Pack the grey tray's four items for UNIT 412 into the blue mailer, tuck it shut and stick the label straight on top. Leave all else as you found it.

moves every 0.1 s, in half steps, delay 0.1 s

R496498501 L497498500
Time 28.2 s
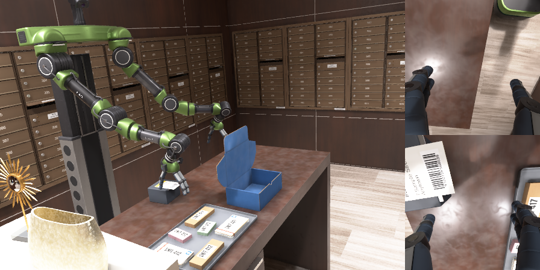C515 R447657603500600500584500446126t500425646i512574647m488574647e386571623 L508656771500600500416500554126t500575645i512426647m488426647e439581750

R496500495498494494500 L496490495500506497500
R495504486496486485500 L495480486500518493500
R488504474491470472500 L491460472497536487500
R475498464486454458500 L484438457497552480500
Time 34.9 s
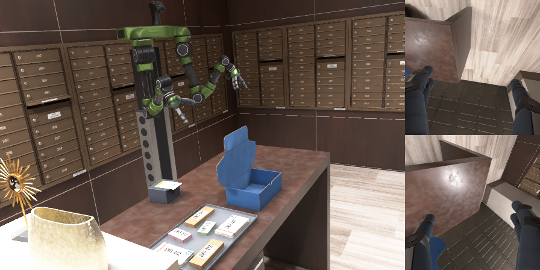C515 R470597751570568524531442575126t500425646i512574647m488574647e401601810 L565585885530589466559511580126t500575645i512426647m488426647e482599898

B497535499
B497530499
B497525499
B498519500
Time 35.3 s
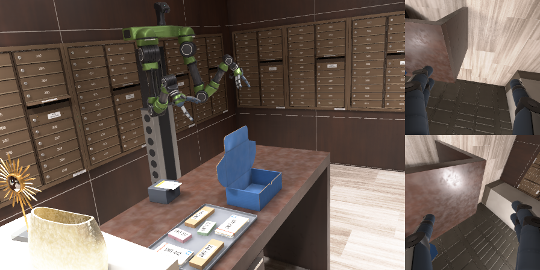C515 R476597762570568524532442575126t500425646i512574647m488574647e407601821 L571585896530589466560511580126t500575645i512426647m488426647e488599909

B498514500
B499508500
B499504499
B500503498
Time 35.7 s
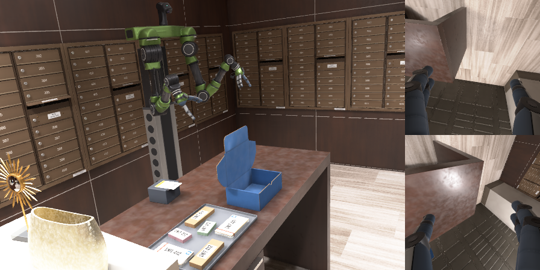C515 R478597766570568523532442575126t500425646i512574647m488574647e409601825 L573585899530589466560511580126t500575645i512426647m488426647e490599913

B501505496
B501510493
B501514489
B501518486
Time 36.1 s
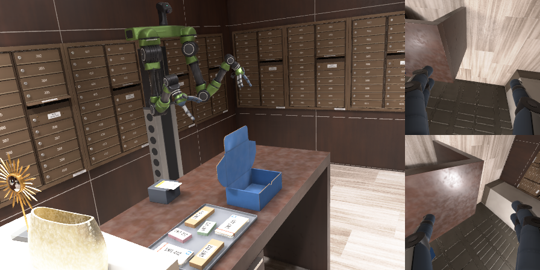C515 R477598766570567522533441574126t500425646i512574647m488574647e410601828 L575585898529589466561510578126t500575645i512426647m488426647e493599914

B502522484
B503526481
B503529478
B503532476
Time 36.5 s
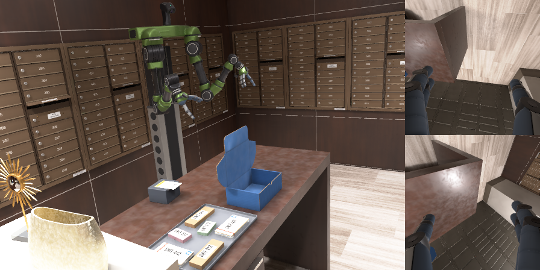C515 R478597772571568518537441572126t500425646i512574647m488574647e414601837 L583585898527589464565510575126t500575645i512426647m488426647e501599918

B503535473
B504539470
B505542468
B505545466
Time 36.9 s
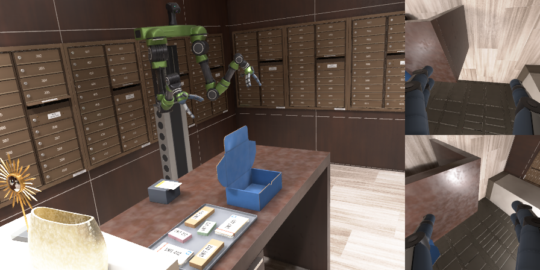C515 R478597780573567512543441569126t500425646i512574647m488574647e421601850 L594585897524589462571510569126t500575645i512426647m488426647e515599924

B505548463
B505552461
B506554459
B507557457
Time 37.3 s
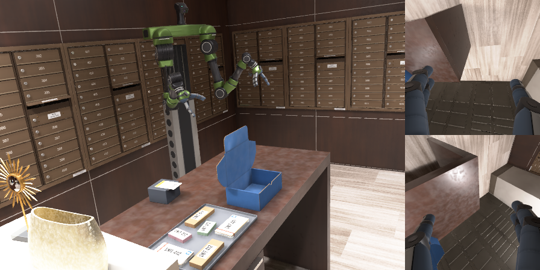C515 R481597789574568505549441564126t500425646i512574647m488574647e429601862 L607585894520589460578510562126t500575645i512426647m488426647e528599928

B507559455
B507561453
B507563452
B508565450
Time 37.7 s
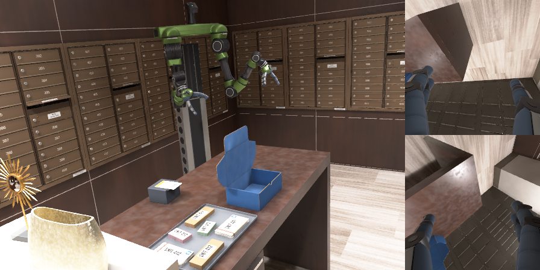C515 R485597801574568495557441557126t500425646i512574647m488574647e443601880 L624585889515589457585510551126t500575645i512426647m488426647e550599932

B508567449
B509569448
B509570447
B509571446
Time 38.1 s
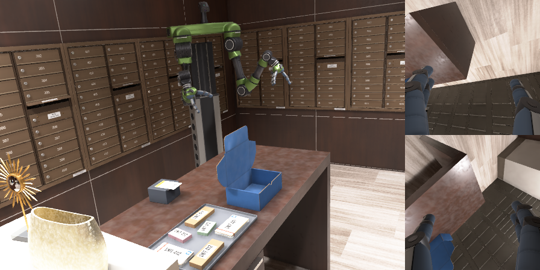C515 R493597815572568483566441547126t500425646i512574647m488574647e467601902 L644585878507589455593510536126t500575645i512426647m488426647e582599934

B509572445
B509573444
B509573444
B509574444
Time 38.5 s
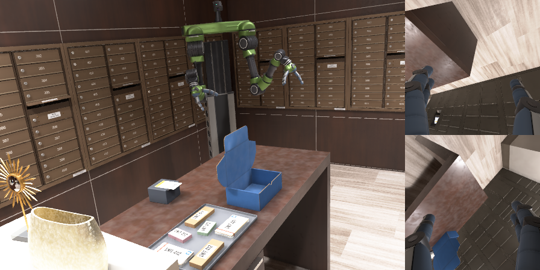C515 R501597826569568473572441537126t500425646i512574647m488574647e484601913 L660585867501589455597511523126t500575645i512426647m488426647e602599931

B509574444
B509574443
B509574443
B510574444
